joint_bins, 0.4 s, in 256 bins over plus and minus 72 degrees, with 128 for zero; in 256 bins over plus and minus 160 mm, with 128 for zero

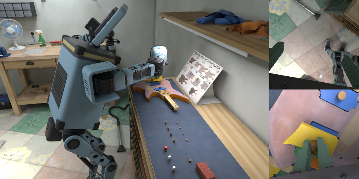R joints 114 -2 -88 54 89 -92 123, 582 29 116, 0 0 -100, -92 -39 0, 13. L joints 135 83 -96 121 -80 101 -142, 374 415 191, 1 0 -100, -2 -100 0, 110. Torso joints 436. Base. Camera -243 -1061 711, 44 77 -46, 86 -50 -2

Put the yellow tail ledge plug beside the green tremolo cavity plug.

128 127 128 127 128 128 128 1 128 129 128 128 128 128 127 255 128 126 137 128
